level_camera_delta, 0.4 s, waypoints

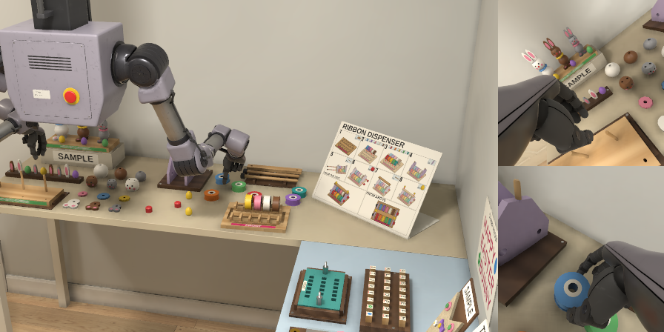R -90 1005 2193, -25 97 1, 12 2 99, 30, tips 12 14 124, 23 76 125, 5 44 68, -11 40 60, -27 38 55. L -758 874 2106, 0 100 0, -21 0 -98, 20, tips 15 -30 125, 22 -65 126, 5 -64 125, -11 -40 67, -27 -37 59. Base. Camera 1849, 0 40 92, 100 0 0

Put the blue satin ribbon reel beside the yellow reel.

R516486450496502465486t508535491i497466488m500500496r500501498l500501497 L500500499500500500499t500500500i500501500m500500500r500499500l500500500 B500500500
